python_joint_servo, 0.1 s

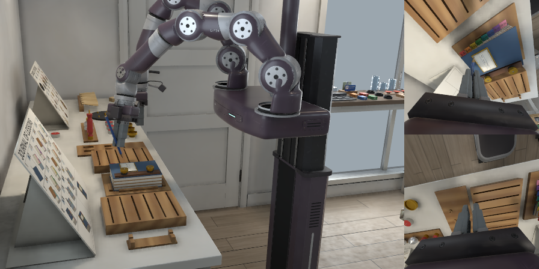R joints 23 18 39 100 0 22 -22, 374 -323 991, 0 0 -100, 2 100 0, 12. L joints -38 40 37 56 158 -47 -80, 485 -66 993, 19 21 -96, -72 69 1, 7. Torso joints 823. Base. Camera 645 1284 1426, -30 -91 -28, -95 30 3
right.servo_j([0.405, 0.319, 0.688, 1.742, 0.007, 0.387, -0.392])
right.gripper.move(0.012)
left.servo_j([-0.667, 0.693, 0.654, 0.986, 2.749, -0.824, -1.402])
left.gripper.move(0.007)
torso.move(0.823)
base.move(0.000, 0.000, 0.000)

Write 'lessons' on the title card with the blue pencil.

left.servo_j([-0.661, 0.673, 0.660, 1.001, 2.748, -0.820, -1.405])
left.gripper.move(0.000)
